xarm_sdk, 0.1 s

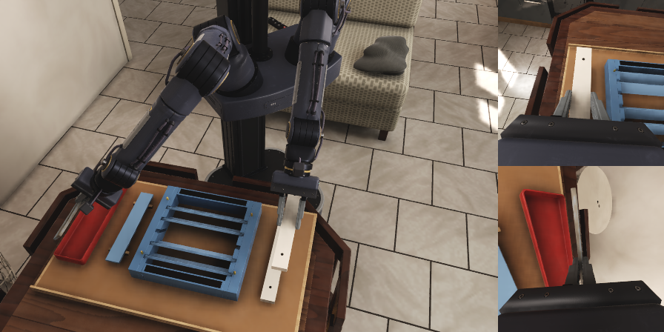R 193 -701 870, -49 -50 -71, -50 -51 70, 6. L 556 -281 897, 47 -46 -75, -70 -71 0, 35. Base. Camera 1010 -652 1749, -58 33 -74, 51 86 -2
right.set_servo_cartesian([192.6, -701.3, 869.9, 135.4, 0.2, -44.5])
right.set_gripper_position(44)
left.set_servo_cartesian([555.7, -281.2, 897.0, -179.8, -41.6, -44.7])
left.set_gripper_position(269)
base.move(0.0, 0.0, 0.0)

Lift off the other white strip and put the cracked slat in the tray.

right.set_servo_cartesian([191.3, -700.7, 862.8, 135.4, 0.2, -44.6])
right.set_gripper_position(0)
left.set_servo_cartesian([555.6, -281.2, 897.2, -179.8, -41.6, -44.7])
left.set_gripper_position(196)
